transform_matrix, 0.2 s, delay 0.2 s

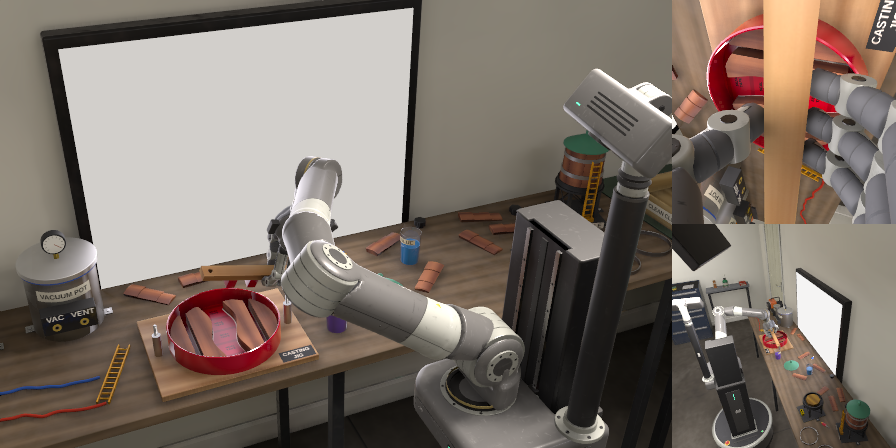R 308 -473 210, 27 -27 -92, 4 96 -27, 24, tips 0 -24 175, 30 23 178, 0 24 178, -30 24 178. Base. Camera 776 955 1226, -34 -79 -51, -92 39 1
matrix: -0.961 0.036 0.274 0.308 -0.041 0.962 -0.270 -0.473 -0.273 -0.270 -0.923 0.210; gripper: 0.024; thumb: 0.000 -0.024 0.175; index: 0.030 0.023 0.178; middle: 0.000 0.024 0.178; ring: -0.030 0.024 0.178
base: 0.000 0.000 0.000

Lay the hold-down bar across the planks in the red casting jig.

matrix: -0.958 0.039 0.283 0.318 -0.043 0.960 -0.277 -0.475 -0.282 -0.277 -0.919 0.209; gripper: 0.009; thumb: 0.000 -0.006 0.168; index: 0.030 0.012 0.174; middle: 0.000 0.013 0.174; ring: -0.030 0.013 0.175
base: 0.000 0.000 0.001
